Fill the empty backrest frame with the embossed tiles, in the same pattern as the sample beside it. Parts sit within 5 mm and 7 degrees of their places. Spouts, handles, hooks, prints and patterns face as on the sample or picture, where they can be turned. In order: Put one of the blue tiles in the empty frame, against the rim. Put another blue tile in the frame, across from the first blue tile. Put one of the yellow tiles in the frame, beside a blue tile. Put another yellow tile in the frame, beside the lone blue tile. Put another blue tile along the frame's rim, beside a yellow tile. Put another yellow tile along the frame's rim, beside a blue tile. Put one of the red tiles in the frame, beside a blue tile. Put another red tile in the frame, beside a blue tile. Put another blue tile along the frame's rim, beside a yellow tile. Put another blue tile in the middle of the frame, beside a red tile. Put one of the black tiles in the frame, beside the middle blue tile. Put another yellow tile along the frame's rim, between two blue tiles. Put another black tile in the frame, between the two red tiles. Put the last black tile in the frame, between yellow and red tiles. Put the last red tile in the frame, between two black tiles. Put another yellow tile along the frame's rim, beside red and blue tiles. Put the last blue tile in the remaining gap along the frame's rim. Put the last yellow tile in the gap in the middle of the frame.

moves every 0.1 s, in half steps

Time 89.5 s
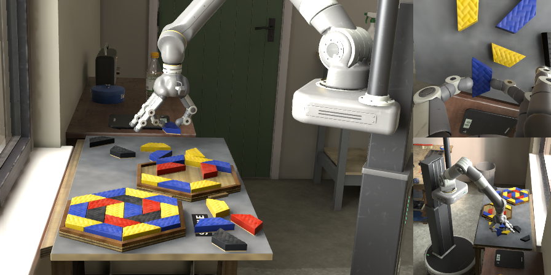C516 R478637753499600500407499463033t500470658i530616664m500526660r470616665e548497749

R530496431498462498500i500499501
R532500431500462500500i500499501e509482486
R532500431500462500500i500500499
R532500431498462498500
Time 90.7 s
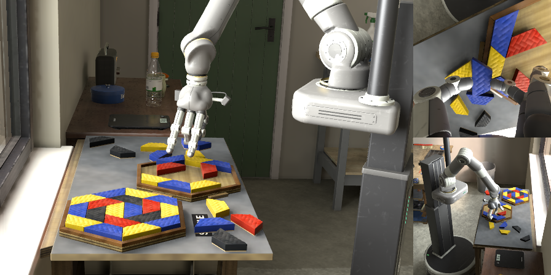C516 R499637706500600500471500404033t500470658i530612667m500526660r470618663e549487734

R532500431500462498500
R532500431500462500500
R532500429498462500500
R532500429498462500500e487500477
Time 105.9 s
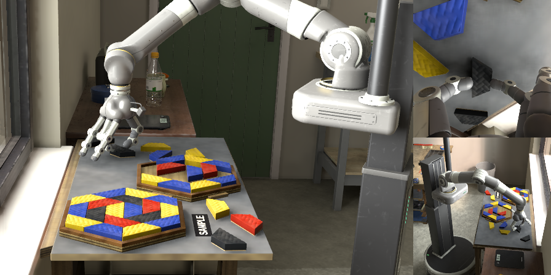C516 R441650722500600500433500425033t500470658i530620661m500526659r470617663e520524738

R505470497
R510462492500496500500i500498501
R523460480500486500500i500495503
R536460469500480500500
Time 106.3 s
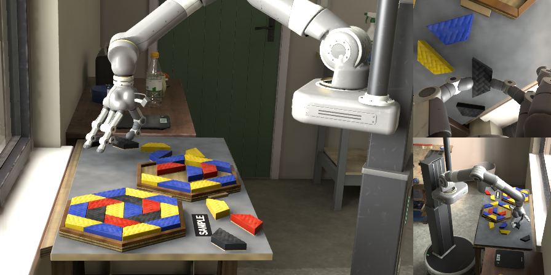C516 R443642720500600500437500422033t500470658i530616664m500527660r470614666e524518738

R548468457500472500500
R558478449500466500500
R563488446500466498500
R563496446500466498500e519472498
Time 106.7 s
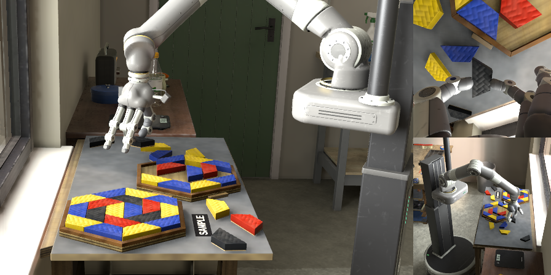C516 R457637708500600501460500408033t500470658i530613665m500527660r470614666e529507736

R563500446498464498500
R565500447498464498500
R563500446500464500500
R563500444500464500500
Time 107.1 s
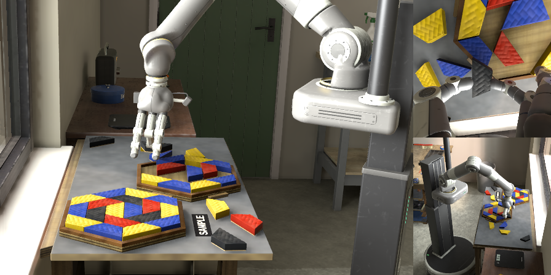C516 R471637696499600500487500401033t500470658i530613665m500527660r470614666e533502734

R563500444500464498500
R563500446500466498500
R561500446498466500500
R563500446498464500500
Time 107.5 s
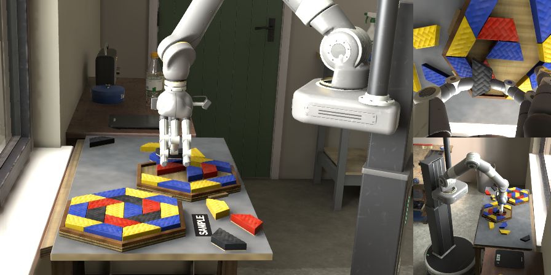C516 R485637684499600500515500401033t500470658i530613665m500527660r470614666e535497730

R563500446500464498500
R563500444500464498500e504490482
R563502446500464500500
R563506448498466500500
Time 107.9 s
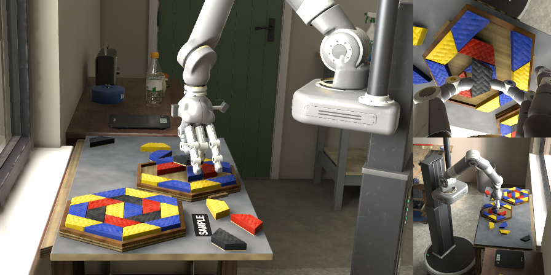C516 R497637673500600501538501408033t500470658i530613665m500527660r470614666e536494725

R555508453498470498500
R548510459500474498500
R535510471500480500500
R520508482498488500500
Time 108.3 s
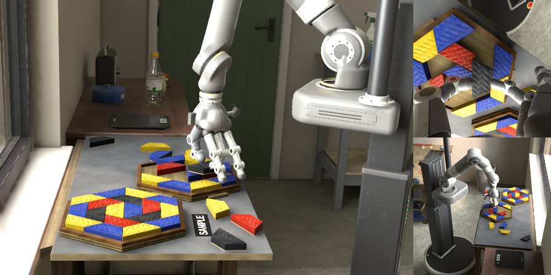C516 R508640663500600500557501418033t500470658i530613665m500527660r470614666e535493719

R510504492
hold
R500500500500500500500
hold
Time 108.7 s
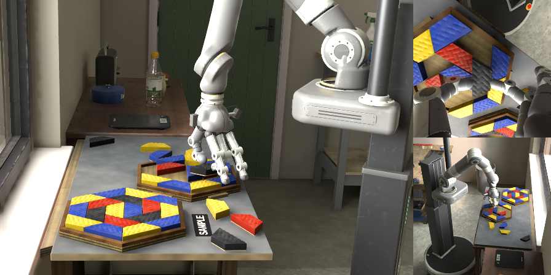C516 R509640663500600500558500419033t500470658i530613665m500527660r470614666e535493719

hold
R500506502
R500514502
R500518500
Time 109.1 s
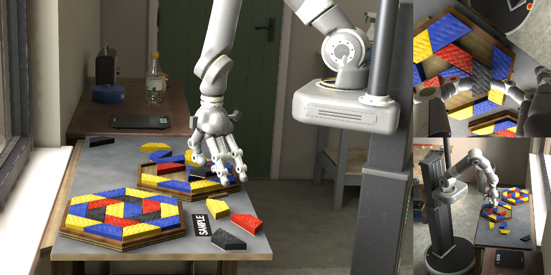C516 R509642663500600500558500419033t500470658i530613665m500527660r470614666e534494718

R500518500
R500514500
R500510502
R500508502
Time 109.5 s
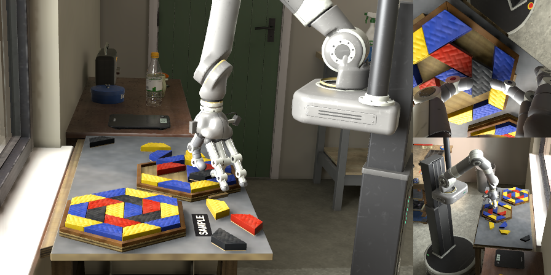C516 R509645663500600500558500419033t500470658i530613665m500527660r470614666e532496717

hold
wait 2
R500502500t500501500m500499500
Rt500500501m500499500
Rt500498500m500502500
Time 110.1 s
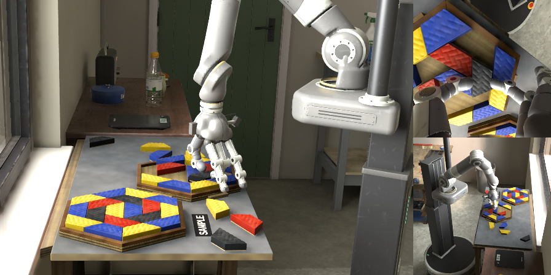C516 R509646663500600500558500419033t500470658i530613665m500527660r470614666e531497717

Rt500497500m500503500
Rt500496500i500504497m500505500r500504497
Ri500508495r500507494
Ri500508495r500508493
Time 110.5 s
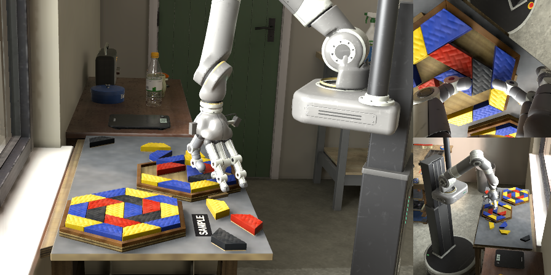C516 R509646663500600500558500419040t500467658i530618663m500531660r470617663e531497717

Ri500506495r500507494
R502494500i500503497
R500486498500498500500i500504497r500503498
R502476492500492500500
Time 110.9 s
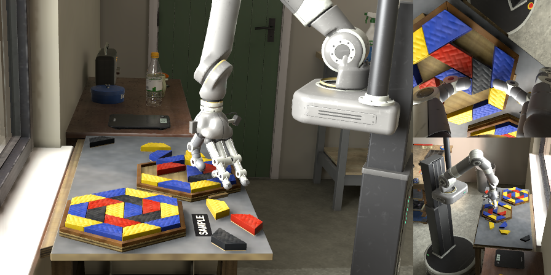C516 R509644663500600500559500419042t500466658i530621660m500531660r470624657e532496717

R503472484500486500500i500503497
R504474472500480500500
R507482461500472500500
R506490454500466500500
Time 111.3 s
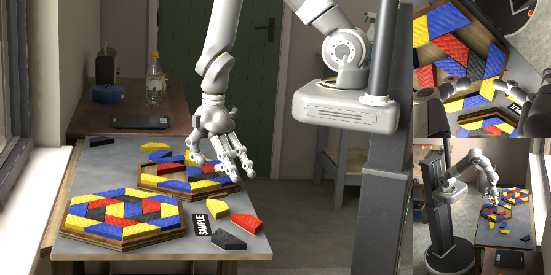C516 R510639657500600500571500429042t500466658i530624657m500532660r470625657e533494716

R506498452500464500500
R509500451500462500500e478518481
R508500453500464500500
R508500453500464500500
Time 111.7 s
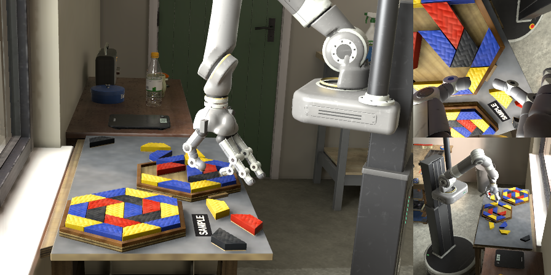C516 R511639646500600500588500452042t500466658i530624657m500532660r470625657e529497711

R508500453500464500500
R509500451500462500500
R506500452500464500500
R506500452498464500500
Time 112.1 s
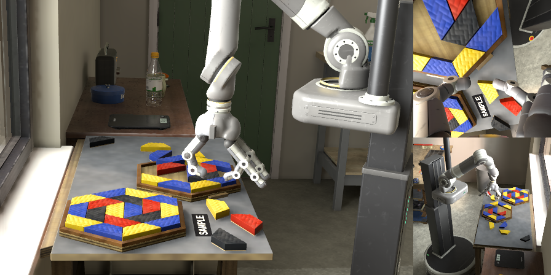C516 R513639637500600500597500476042t500466658i530624657m500532660r470625657e526500705

R508500453498464500500
R509502451500462500500
R509506451500464500500
R508510457500468500500
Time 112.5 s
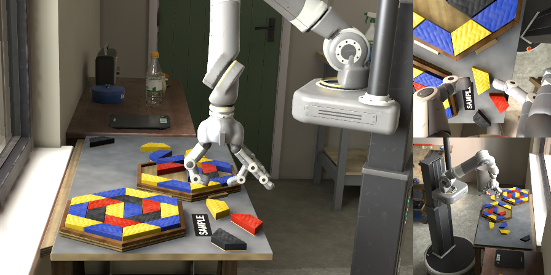C516 R515639625501600500600499507042t500466658i530624657m500532660r470625657e522504698

R506510464500472502500
R505510477500480502500
R501506484498488500500
hold
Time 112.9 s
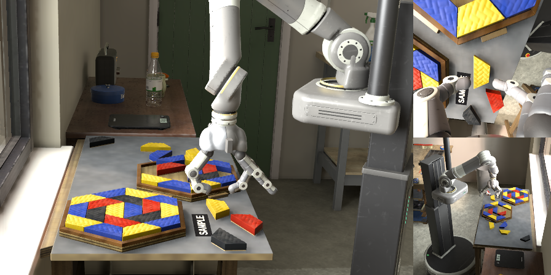C516 R516641619500600500597500523042t500466658i530624657m500532660r470625657e521507693

R500502500
hold
R502500500
R502502500
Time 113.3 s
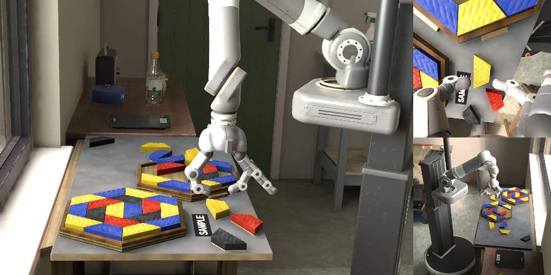C516 R516642619500600500597500524042t500466658i530624657m500532660r470625657e520508693

R502514500
R500528500500502500500
R498536500e486524491
R500532500t500506500m500496500e488524491
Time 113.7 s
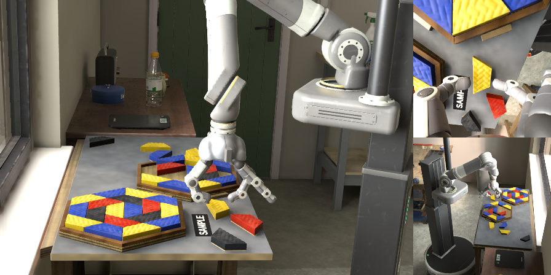C516 R516648618501600500597499523042t500466658i530624657m500531660r470625657e518511691

R502522502m500495500e493514494
R500510502t500506500m500495500e497506495
R500502500t500504500m500495500e498502498
Rt500499499m500499499e500502500
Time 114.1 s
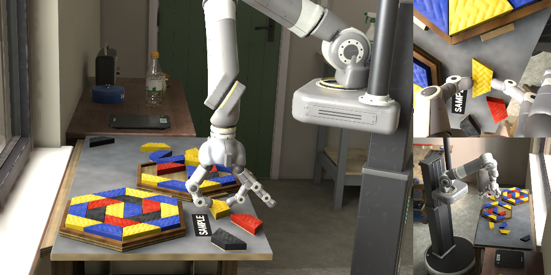C516 R516650619500600500597500523033t500471659i530624657m500527661r470625657e517513691

Rt500499499i500496503m500497499r500498502
Ri500493506r500496504
Rt500501499i500493505m500497499r500495504
R500492500t500502499i500494505r500496503
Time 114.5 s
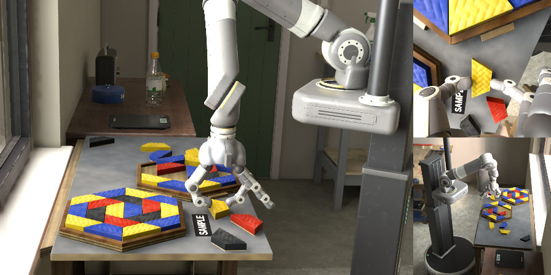C516 R516650619500600500597500523033t500469658i530618662m500526660r470621661e517513691

R502482502i500496503r500497503
R502470509i500497502r500495504
R502462517i500498502
R502460537500504500500r500498501
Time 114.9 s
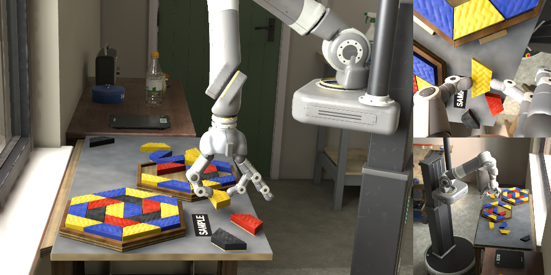C516 R516643621500600500597500522033t500469658i530614665m500526660r470615665e520509694

R503460560i500499501r500499501
R508468584500506500500i500499500r500498501
R509478598500508500500e535462575
R510490605500506500500r500499500e534468577
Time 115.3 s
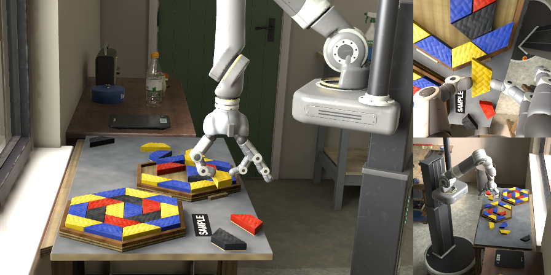C516 R518637637499600499598501518033t500469658i530613666m500526660r470613666e527499708

R509498608502506498500e537472572
R509504608502508498500
R510506605500508500500
R508510594500506500500
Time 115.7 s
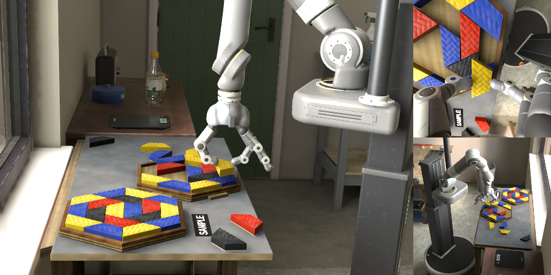C516 R520638664500600499599501512033t500469658i530613666m500526660r470614665e537493723

R507512581502506498500
R504510556
R503508533
R501504515500502500500
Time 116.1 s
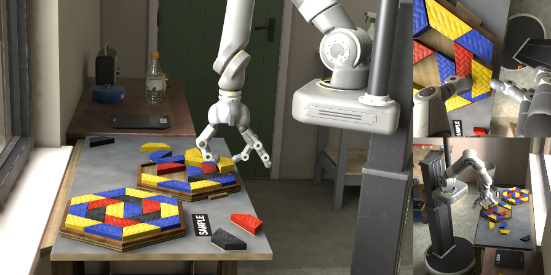C516 R521640674500600500599500510033t500469658i530613666m500526660r470614665e541491730

R501500504
hold
hold
R500508500
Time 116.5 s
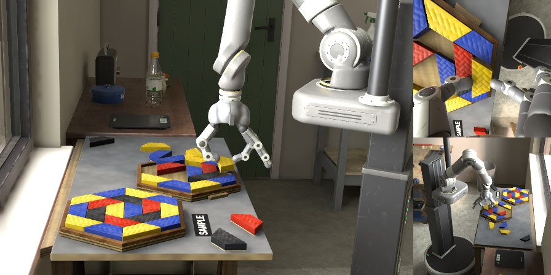C516 R521640675500600500600500509033t500469658i530613666m500526660r470614665e542491730

R500516502
R500518500
R500516500
R500514500
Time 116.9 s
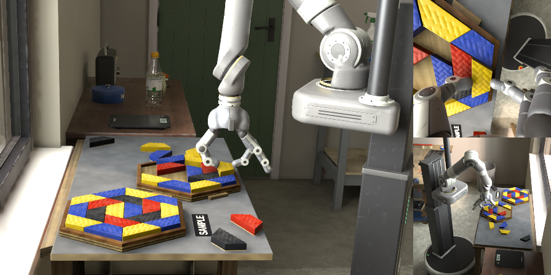C516 R521644675500600500600500509033t500469658i530613666m500526660r470614665e539493729

R500512500m500498500r500499501
R500508500t500501500m500499500r500500501
R500506500t500499500m500501500r500500499
Rt500497500m500502500r500499500
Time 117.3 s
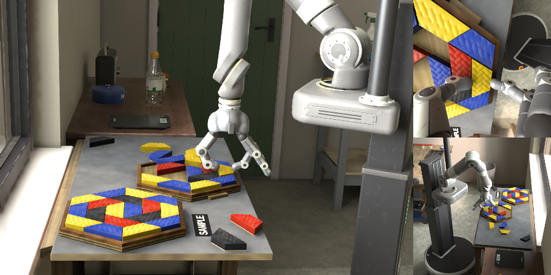C516 R521646675500600500600500510033t500470658i530613666m500526660r470614666e537495728

Rt500496500m500504500
Ri500505496m500505500r500506496
Ri500508494r500508494
Ri500508494r500509493
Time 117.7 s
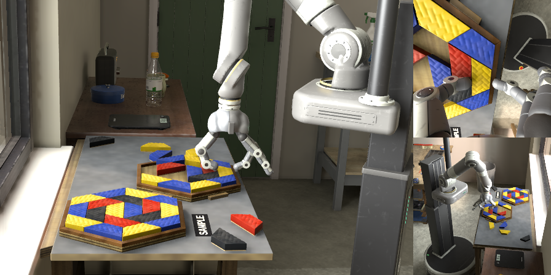C516 R521646675500600500600500509041t500466658i530617662m500531660r470617663e537495728

Ri500506495r500506495
R500492500i500504497r500504497
R497484503
R485478513500504500500r500501499
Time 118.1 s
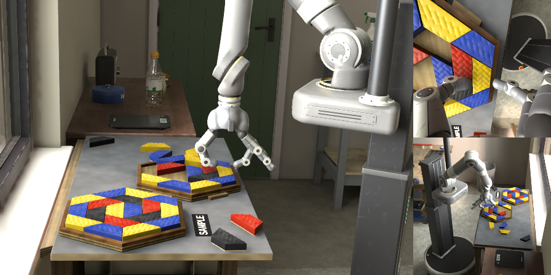C516 R521643676500600500600500509043t500466658i530624657m500532660r470624657e538494729

R471474522500508500500
R449474538500514500500e522498538
R432482550500518500500e515508544
R417492560500522500500e505518542
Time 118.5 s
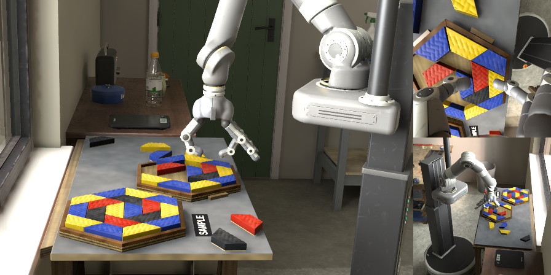C516 R508639685500600500600500497043t500466658i530624657m500532660r470624657e543493736

R412498565500522500500
R412500565500522500500
R410500564500524502500
R410500564502524502500
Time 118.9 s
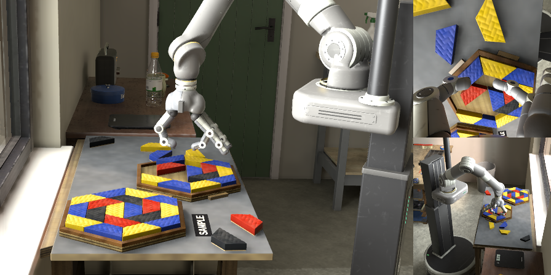C516 R491639698501600499598499482043t500466658i530624657m500532660r470624657e542499744

R412500565502524500500
R412500565502524500500
R412500565502524502500e479538520
R410500564500522502500e478540518
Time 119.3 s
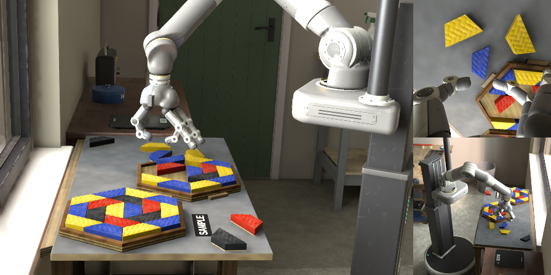C516 R469639714501600500592499462043t500466658i530624657m500532660r470624657e538507749

R410500564500522502500e476540509
R410500564502524502500e472544504
R412500563502524502500
R412500565502522502500
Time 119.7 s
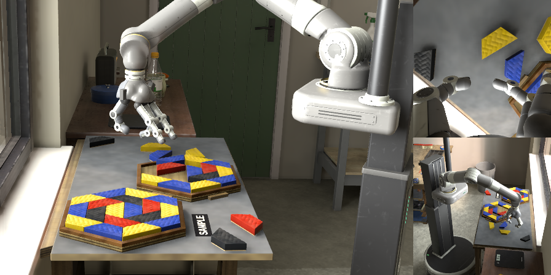C516 R449639729501600499584499446043t500466658i530624657m500532660r470624657e532517750

R412500565502522502500
R410502564502524500500
R411506562502524500500
R420510558502520502500
